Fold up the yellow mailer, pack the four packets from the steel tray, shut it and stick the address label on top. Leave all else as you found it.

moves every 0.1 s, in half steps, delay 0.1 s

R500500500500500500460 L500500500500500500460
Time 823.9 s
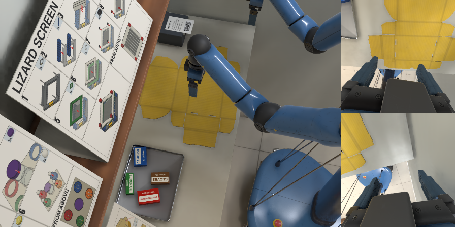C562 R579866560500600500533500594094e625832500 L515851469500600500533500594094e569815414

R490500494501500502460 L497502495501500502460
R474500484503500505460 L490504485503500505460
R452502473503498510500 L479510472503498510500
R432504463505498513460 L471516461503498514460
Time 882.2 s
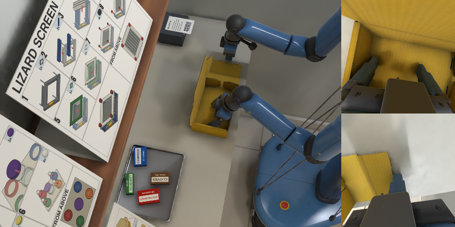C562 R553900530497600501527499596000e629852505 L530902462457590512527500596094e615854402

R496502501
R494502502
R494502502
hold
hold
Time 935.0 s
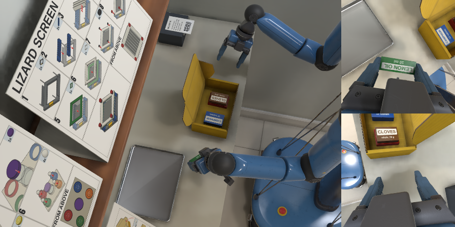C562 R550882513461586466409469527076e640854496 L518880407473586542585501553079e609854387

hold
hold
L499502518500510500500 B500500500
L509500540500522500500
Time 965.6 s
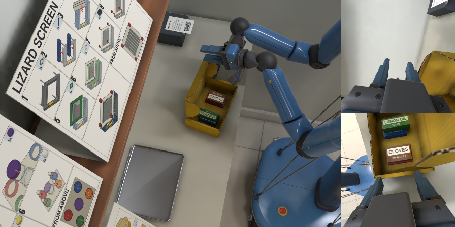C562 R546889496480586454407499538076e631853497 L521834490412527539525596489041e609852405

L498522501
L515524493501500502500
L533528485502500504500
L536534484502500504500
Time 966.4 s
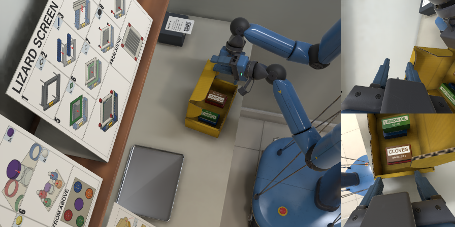C562 R546889496480586454407499538076e631853497 L530845487412528539526596489040e615854397

L491526504484500465500
L495524502484500464500
L495522502484500464500
L493524503484500464500
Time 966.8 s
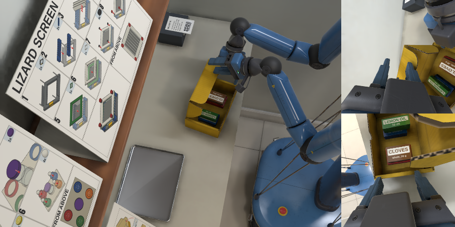C562 R546889496480586454407499538076e631853497 L530849487423553535549585478040e609852405

L490524502484500464500
L490524502484500464500
L490524502484500464500
L490524502484500464500
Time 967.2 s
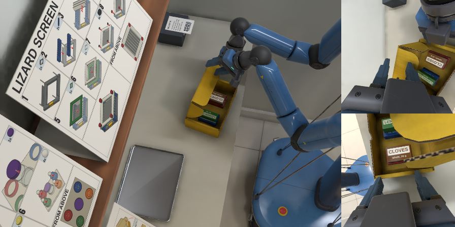C562 R546889496480586454407499538076e631853497 L529854487440576527569565469040e601848415

L490524502484500465500
L490522502484500465500
L494522501485498467500
L513526494491498480500
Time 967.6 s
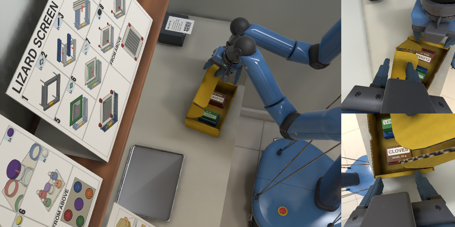C562 R546889496480586454407499538076e631853497 L529857487463591517583541463040e591842423

L531532486
L538538483501500502500
L538544483502500504500
L533548485502500505500
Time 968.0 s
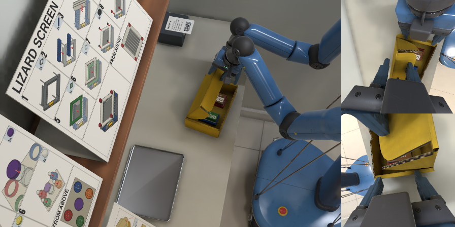C562 R546889496480586454407499538076e631853497 L536863484467593515585536462040e598847417

L527552488502500505500
L522556490502500505500
L518558492502500505500
L510564493502500505500
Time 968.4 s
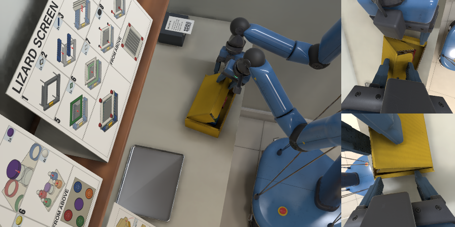C562 R546889496480586454407499538076e631853497 L543874481463592516584540463041e606851409

L505562496502500505497
L500540500502500504508
L495516502
hold
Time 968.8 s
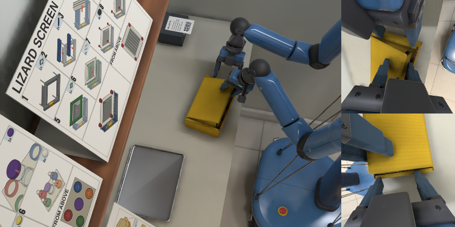C562 R546889496480587454407499538076e631853497 L546883480460590518582544464042e609853404

hold
hold
hold
L516512493499500498515
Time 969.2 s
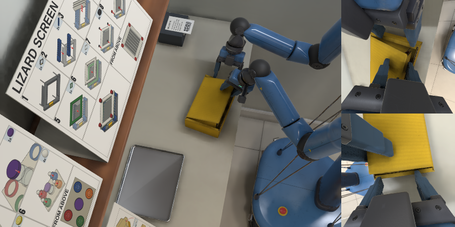C562 R546889496480587454407499538076e631853497 L546883480460590518582544464041e609853404

L536520484
L533524485
L521526488
L510530493
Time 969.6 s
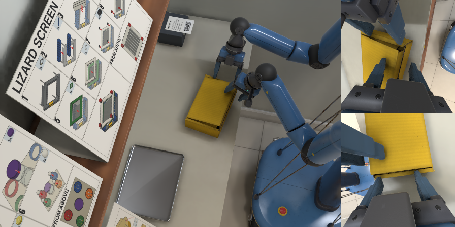C562 R546889496480586454407499538076e631853497 L553887476460590518582543464056e613854399

L502530499
L498522501
L498512501
hold
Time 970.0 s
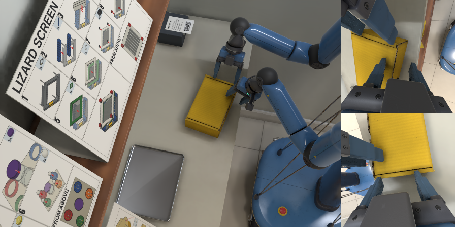C562 R546889496480586454407499538076e631853497 L554892476460590518582543464056e614854397

L496500502
L498486501
L500472500
L500468500
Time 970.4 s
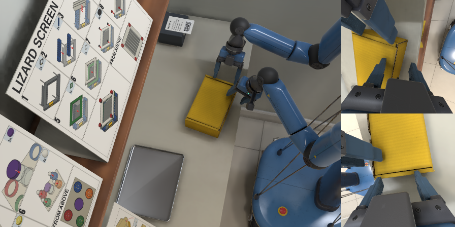C562 R546889496480586454407499538076e631853497 L554888476461590518583543464056e614854398

L500472500500500500500
L497484499
hold
hold
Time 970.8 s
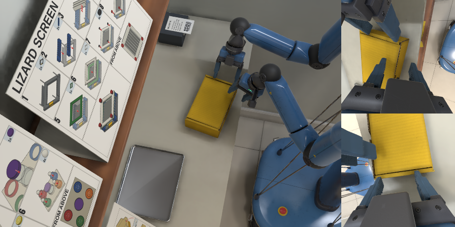C562 R546889496480586454407499538076e631853497 L555884476460590518582543464056e614854398

hold
R502512505508500503464 L491494491500500500468
R504500518512500512500 L483484477
R500486533516500521500 L471478460502502495500
R495474546519502529500 L460478450505502491500
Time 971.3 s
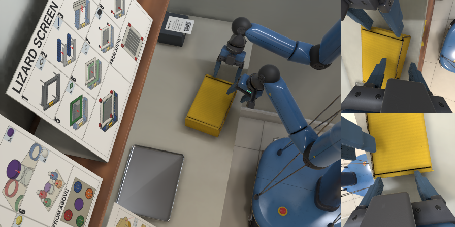C562 R546888498475587458408491538064e635854496 L552882472461590518583543463041e614855396

R490474555522504530500 L449482444508504488500
R487482559523506527500 L438488440510506482500
R481488561523506527500 L429490440511506480500
R477494565523506527500 L425492441511506480500
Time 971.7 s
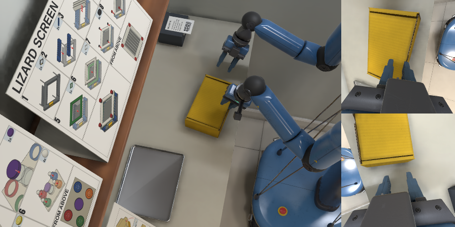C562 R543883511455585474414466537040e641854495 L540878459473593526586536463024e609854396

R478494567522508525500 L426492443511506480500
R479494566522508525500 L429492444511506482500
R479492564525508526500 L438492449510506482500
R480490564525508526500 L449492455509504485500
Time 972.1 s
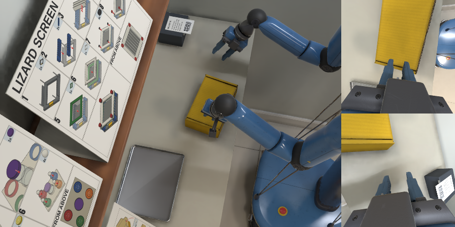C562 R538882526438578491425443533040e644855494 L523876447489593535589525461024e596851397

R481490565523508527500 L461494467506502489500
R481492565523508527500 L475496478503502492500
R481492565523508527500 L487498491
R479492564523506527500 L497500497500500500500
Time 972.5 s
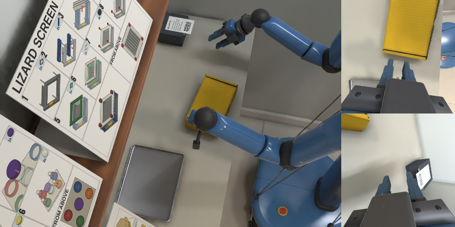C562 R534880540423564508440424525040e646855493 L515875440497592539590520460024e589849396

R473494567523506527500
R466498566522508525500
R455508555517506519500
R447518544510504513500
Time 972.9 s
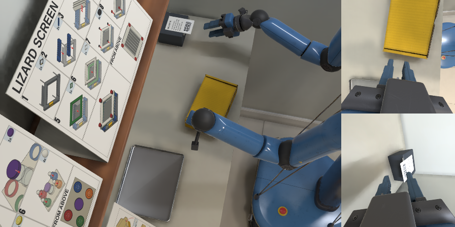C562 R527879555414546521456411513040e641854497 L516875440497592539589520460024e589849396

R453522528506504508500
R466518513
R484508503500500500500
hold
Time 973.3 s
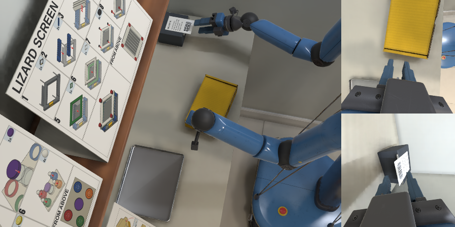C562 R518883560412541524461409510040e635853501 L515875440497592539589520460024e589849396

hold
hold
hold
hold
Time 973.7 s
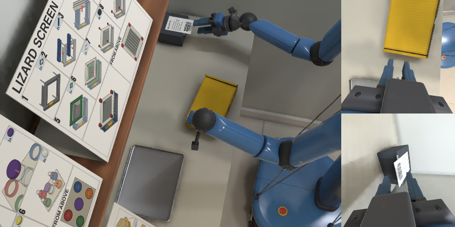C562 R518883560412541524461409510040e635853501 L515875440497592539589520460024e589849396

L502498499
hold
L504498498
hold
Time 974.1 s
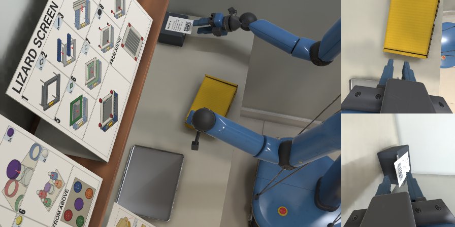C562 R518883560412541524461409510040e635853501 L516875440497592539589520460024e589849396

hold
hold
R489502505
R480504509
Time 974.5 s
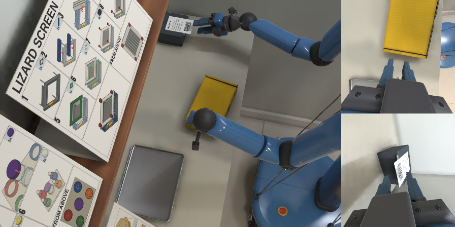C562 R517883560412541524461409511040e634853501 L516875440497592539589520460024e589849396

R474502510
R474502510
R477500508
R480500505
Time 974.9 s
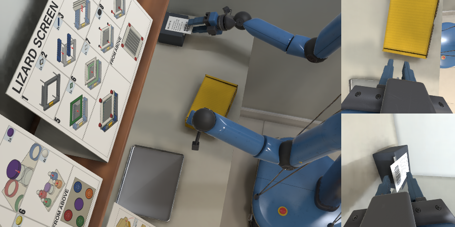C562 R511884562412541524461409511040e629852504 L516875440497592539589520460024e589849396

R488498503
hold
hold
R502500499500498500460
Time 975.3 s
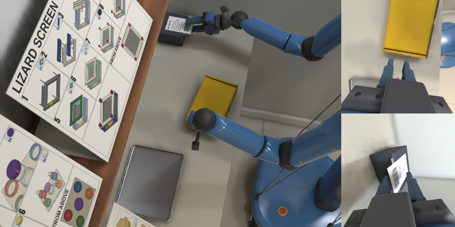C562 R510884563412541524461409510040e628851505 L516875440497592539589520460024e589849396

hold
R500500500500500500500
hold
R500498500
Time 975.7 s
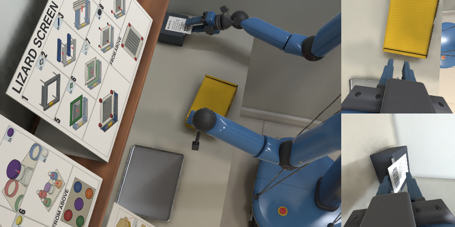C562 R510884563412541523460409510023e628851505 L516875440497592539589520460024e589849396

hold
hold
hold
hold
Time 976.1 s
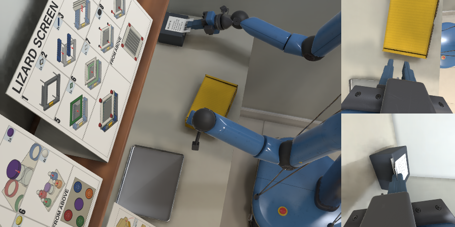C562 R510884563412541523461409510000e628851505 L516875440497592539589520460024e589849396

hold
hold
hold
R503500501
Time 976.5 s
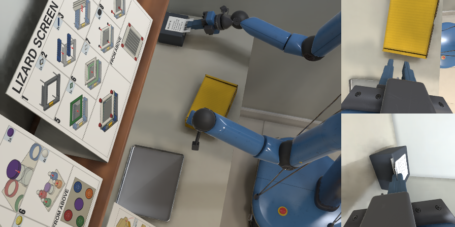C562 R510884563412541523461409510000e628851505 L516875440497592539589520460024e589849396

hold
hold
R506488499
R510476498
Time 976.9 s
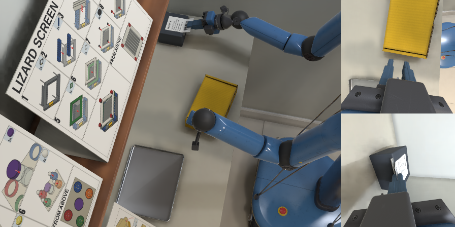C562 R510883563412541523461409510000e628851505 L516875440497592539589520460024e589849396

R510470498
R508468499
R505464498
R504458498
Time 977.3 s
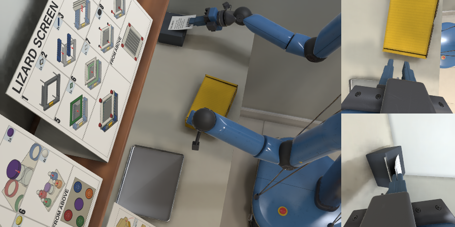C562 R512876562412541523460409510000e630852504 L516875440497592539589520460024e589849396

R505446498
R507440497
R509450491
R509466481
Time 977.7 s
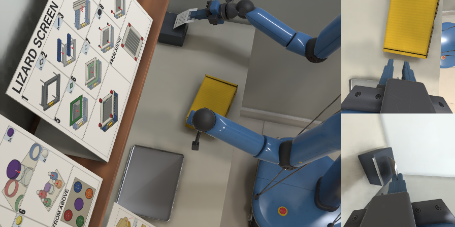C562 R514864561412541523460409510000e631852503 L516875440497592539589520460024e589849396

R515482456501502502500
R522494433502504504500
R529500414502506504500
R533500402502506504500
